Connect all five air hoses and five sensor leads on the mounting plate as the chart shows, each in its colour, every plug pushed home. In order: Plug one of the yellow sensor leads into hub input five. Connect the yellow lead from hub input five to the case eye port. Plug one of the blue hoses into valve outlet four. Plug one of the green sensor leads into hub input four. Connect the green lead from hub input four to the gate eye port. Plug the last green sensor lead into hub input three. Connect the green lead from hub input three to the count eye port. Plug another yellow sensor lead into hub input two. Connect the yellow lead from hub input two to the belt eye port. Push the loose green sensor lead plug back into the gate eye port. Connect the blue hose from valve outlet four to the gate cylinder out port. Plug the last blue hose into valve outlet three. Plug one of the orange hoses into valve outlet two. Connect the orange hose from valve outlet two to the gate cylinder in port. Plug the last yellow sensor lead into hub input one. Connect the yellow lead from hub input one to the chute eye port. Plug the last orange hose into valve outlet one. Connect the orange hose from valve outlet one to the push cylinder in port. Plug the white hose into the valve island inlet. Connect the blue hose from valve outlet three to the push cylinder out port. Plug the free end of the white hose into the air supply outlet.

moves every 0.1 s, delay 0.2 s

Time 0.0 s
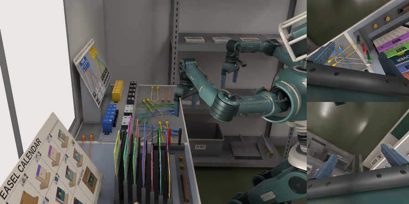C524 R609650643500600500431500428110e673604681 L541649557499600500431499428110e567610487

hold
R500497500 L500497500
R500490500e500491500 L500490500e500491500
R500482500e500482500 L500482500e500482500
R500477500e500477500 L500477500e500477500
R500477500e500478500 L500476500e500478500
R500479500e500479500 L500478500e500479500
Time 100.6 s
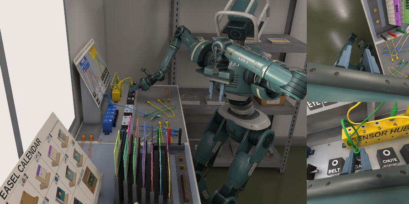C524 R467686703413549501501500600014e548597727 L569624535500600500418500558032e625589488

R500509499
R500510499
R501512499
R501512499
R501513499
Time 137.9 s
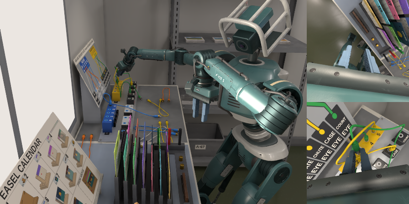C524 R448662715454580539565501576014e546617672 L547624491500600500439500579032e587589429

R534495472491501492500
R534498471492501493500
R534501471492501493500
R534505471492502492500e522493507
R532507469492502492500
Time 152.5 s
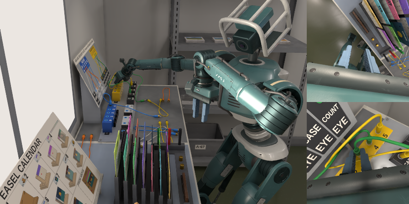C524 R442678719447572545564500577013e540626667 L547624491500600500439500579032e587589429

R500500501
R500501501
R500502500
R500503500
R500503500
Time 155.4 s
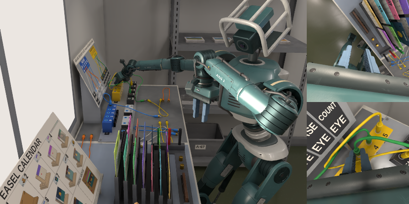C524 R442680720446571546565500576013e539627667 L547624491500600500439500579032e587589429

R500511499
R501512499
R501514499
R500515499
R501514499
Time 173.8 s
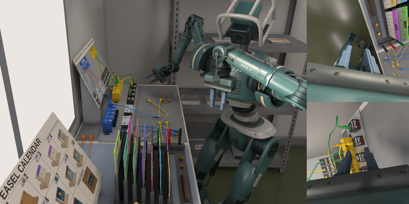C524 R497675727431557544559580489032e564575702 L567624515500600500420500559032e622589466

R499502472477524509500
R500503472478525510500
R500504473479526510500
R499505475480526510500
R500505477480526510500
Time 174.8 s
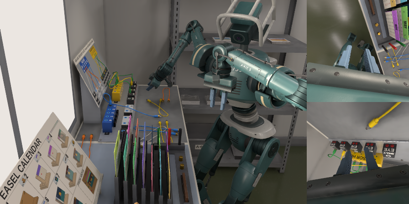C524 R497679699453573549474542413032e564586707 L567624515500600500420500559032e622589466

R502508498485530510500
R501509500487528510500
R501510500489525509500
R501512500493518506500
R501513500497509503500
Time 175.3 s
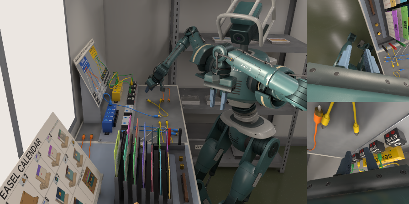C524 R498683696466579550425509435032e562595710 L567624515500600500420500559032e622589466

R500509500499503501500
hold
hold
hold
R501503500500498500500
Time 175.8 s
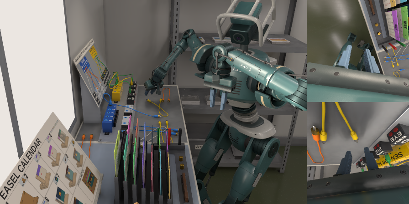C524 R498688696470581551414500449032e559599710 L567624515500600500420500559032e622589466

R501507500500496500500e502502501
R502513500500495500500
R502518500499495500500
R501521500500496500500
R500521500500498500500
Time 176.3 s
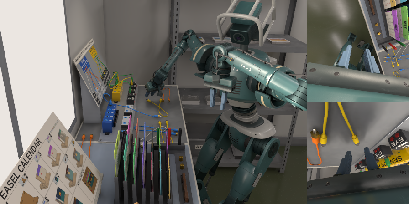C524 R499692696467581549417500444032e559599710 L567624515500600500420500560032e622589466

R500516500
R500510500
R500505500
hold
hold
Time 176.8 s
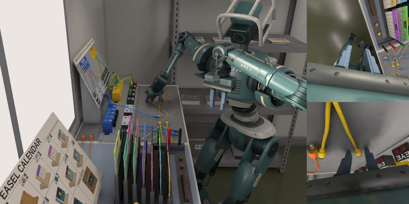C524 R499700697466581548419500442032e553602709 L567624515500600500420500559032e622589466

R500501500500500500475
hold
hold
hold
hold
R499501499
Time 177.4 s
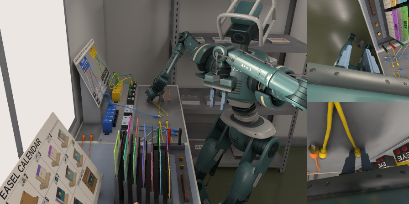C524 R499700697466581548419500442014e553602709 L567624515500600500420500560032e622589466

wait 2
R500491500
R500480500
R500467501501497499500
R500459500504492496500
R497461501509483492500e521483499
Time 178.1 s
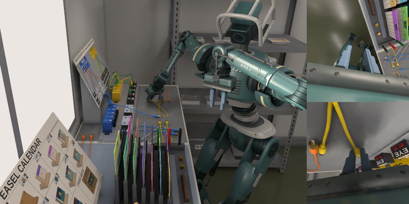C524 R499696696466581548419500442014e556600710 L567624515500600500420500559032e622589466

R493468502513475488500e512482497
R489470503515472486500
R485468502516471486500
R482466502516472486500
R479465504516472486500
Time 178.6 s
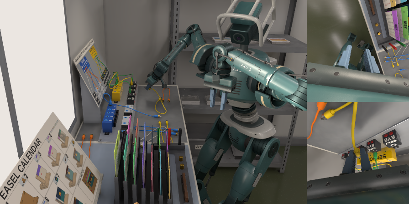C524 R496677697462579549446524420014e565590709 L567624515500600500420500559032e622589466

R477464504516472486500
R476464504517473487500
R475468504518473486500e495486493
R475474505518473486500
R474481505518472485500
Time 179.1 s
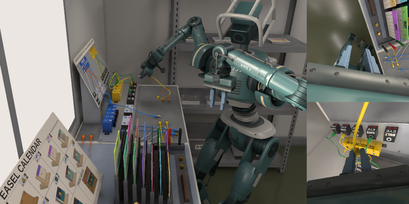C524 R485658699456575550501556417013e565578704 L567624515500600500420500559032e622589466

R475487504519473485500
R475495504520473486500
R475502504520473486500
R475509505520474485500
R474514504521474485500
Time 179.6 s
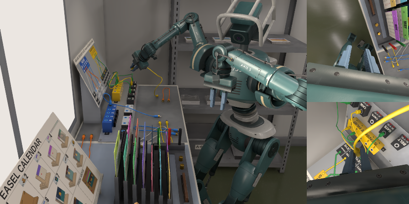C524 R471649701451570551554571455013e558573700 L567624515500600500420500560032e622589466

R475519504521475485500
R477522504521476485500
R479523504521476485500
R481522503522475485500
R485521503523476485500
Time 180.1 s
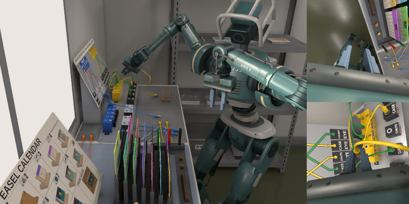C524 R458657704446566552582556514013e543575697 L567624515500600500420500559032e622589466

R487521503523476485500
R491521503522477485500
R492520504521479486500e487514499
R489519509514487491500
R484516513
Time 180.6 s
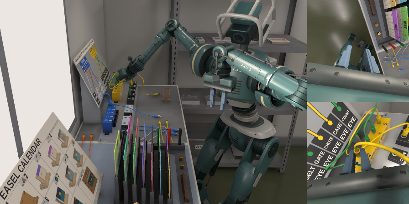C524 R449669706440561552573515566014e532582694 L567624515500600500420500559032e622589466

R485510513501499499500
R490504510
R495501505
hold
R500499500
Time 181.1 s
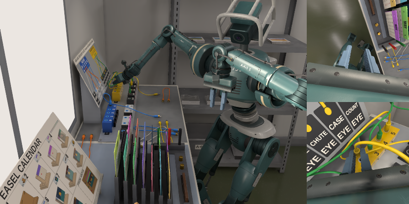C524 R442676711439559553565500576014e528590695 L567624515500600500420500559032e622589466

hold
hold
hold
hold
hold
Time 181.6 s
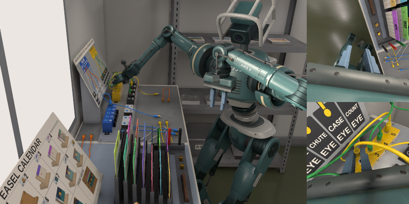C524 R442676712439559553565500576014e528591695 L567624515500600500420500559032e622589466

hold
hold
hold
hold
hold
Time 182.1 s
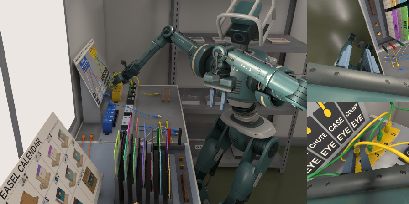C524 R442676712439559553565500576014e528591695 L567624515500600500420500559032e622589466

hold
hold
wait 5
R501501499
R502501498499500500500
R504502498499500499500
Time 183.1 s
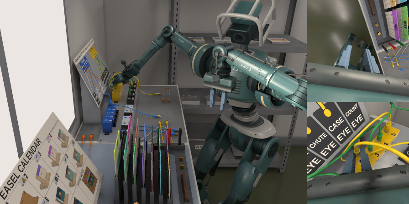C524 R442676712439559553565500576014e528591695 L567624515500600500420500559032e622589466

R504502498
R504503497499500499500
R503502498
R502502499
R501504499
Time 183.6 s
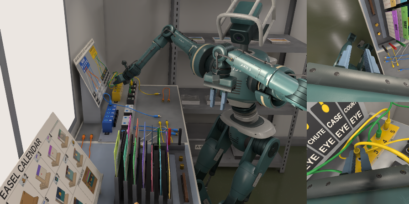C524 R444677711440561552565500576014e528590695 L567624515500600500420500559032e622589466

R500506500
R499505500
R500505500
R500505500
R501506500
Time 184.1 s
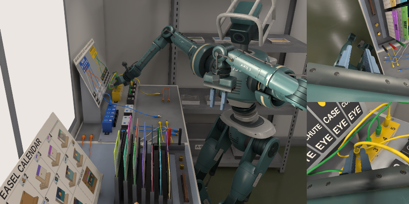C524 R444679710440561552565500576014e528591695 L567624515500600500420500559032e622589466

R501507500
R501509499
R501510499
R501511499
R501512499
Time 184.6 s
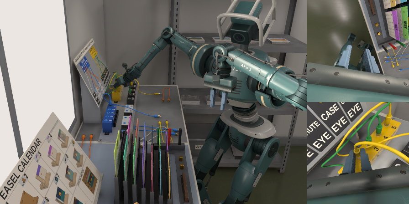C524 R444680710439560552565500576014e527593696 L567624515500600500420500559032e622589466

R501514499
R502516499
R502514499
R502516499
R502517499
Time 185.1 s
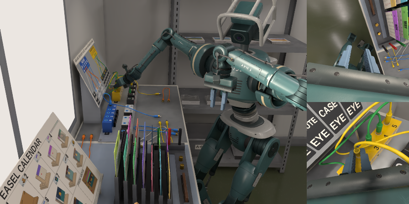C524 R444682710439559553565500576014e527595696 L567624515500600500420500559032e622589466

hold
R502518499
hold
hold
hold
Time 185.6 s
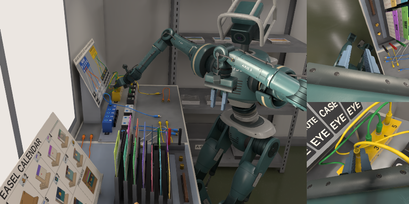C524 R444682710438558553565500576014e527596696 L567624515500600500420500559032e622589466

hold
hold
hold
hold
hold
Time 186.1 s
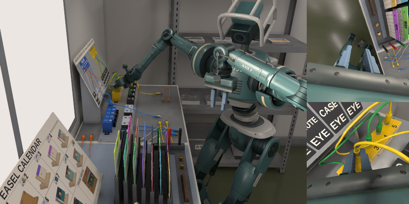C524 R444682710438558553565500576013e527596696 L567624515500600500420500559032e622589466

hold
hold
hold
hold
hold
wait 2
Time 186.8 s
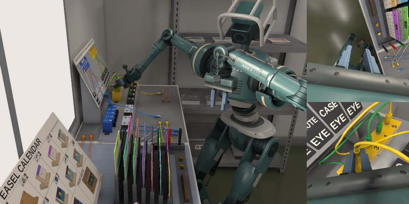C524 R444682710438558553565500576013e527596696 L567624515500600500420500559032e622589466

hold
hold
hold
hold
hold
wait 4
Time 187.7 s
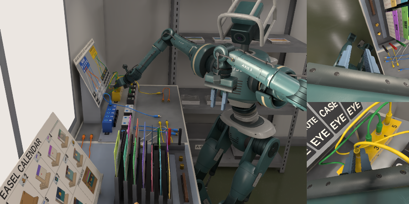C524 R444682710438558553565500576013e527596696 L567624515500600500420500559032e622589466

hold
hold
hold
hold
hold
R501509499
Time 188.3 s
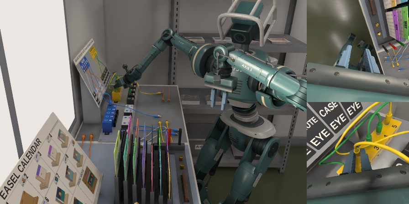C524 R444682710438558553565500576013e527596696 L567624515500600500420500559032e622589466

R501502499
R501500499
R501500499499500499513
hold
R500499499
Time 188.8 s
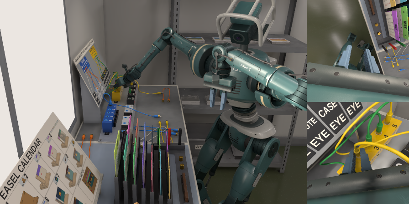C524 R444682710440560552565500576014e527594696 L567624515500600500420500559032e622589466

hold
hold
R500500500
R502499500
R509498499
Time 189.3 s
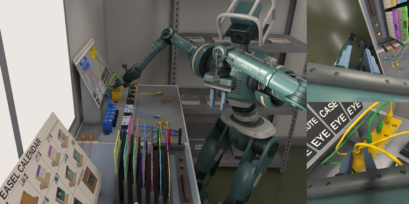C524 R444682710440561552565500576027e527594696 L567624515500600500420500559032e622589466

R518497497
R531494495
R543491494
R552489494500500499500
R556489493500499498505
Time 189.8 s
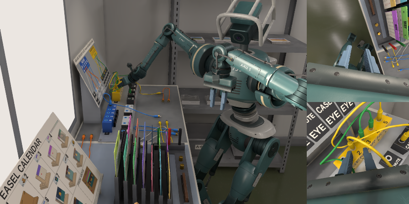C524 R455679708440561552565500576027e529587695 L567624515500600500420500559032e622589466

R558489493500498495500
R558489495501497490500
R555491500501495483500
R550494507500492476500
R541498517499489471500
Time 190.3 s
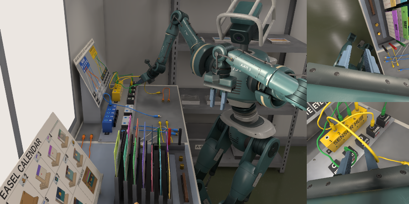C524 R486672705445567550562493578032e540568690 L567624515500600500420500559032e622589466

R535501524498487469500
R536504528496486468500
R530505527495485469500
R521514527493484470500
R518519525491483471500
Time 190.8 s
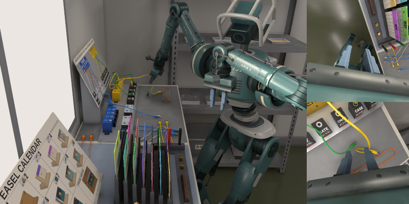C524 R504672716475590537533472590032e537554674 L567623515500600500420500560032e622589466

R518518521489483473500
R516517514487483474500
R511517506486484476500
R507517501487486480500
R505516499491490487500
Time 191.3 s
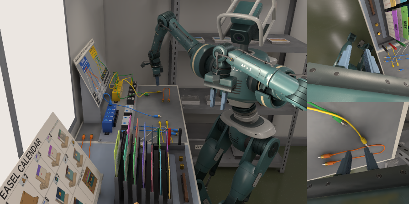C524 R513682727516597516490485598032e521568674 L567624515500600500420500559032e622589466

R502515499495495494500
R500509499498499498500
hold
R500501500
Re498501497
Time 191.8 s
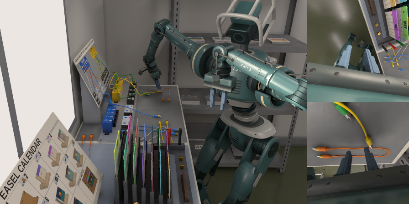C524 R515689727532595507476500597032e517579679 L567624515500600500420500559032e622589466

R500500500
hold
hold
hold
hold
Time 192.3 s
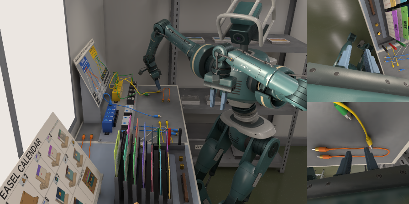C524 R515689727531595508477500597032e516579678 L567624515500600500420500559032e622589466

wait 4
R500495502501497498500
R501489506501495497500
R501480513502492496500
R502476519503490494500
R502492519503488492500
R502512517503488492500
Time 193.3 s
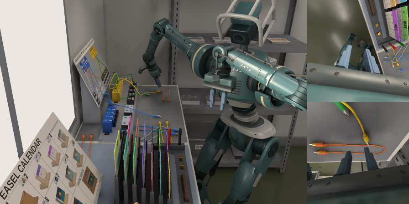C524 R515684730534593512470499595032e516578677 L567624515500600500420500559032e622589466

R501520510502492494500
R500517503
R500510500
hold
hold
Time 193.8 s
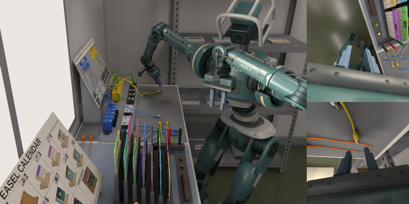C524 R516687737542588521455500589032e513584678 L567624515500600500420500559032e622589466

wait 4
R500499499
hold
R500500500
hold
hold
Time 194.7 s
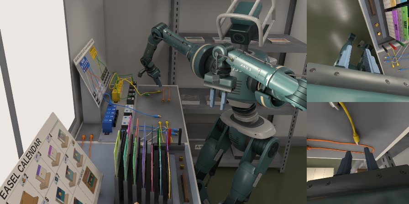C524 R516688737542588521455500589032e513584678 L567624515500600500420500559032e622589466

R499503500
R499508500
R500514501
R500518501500499500500
R500520500
R500519500
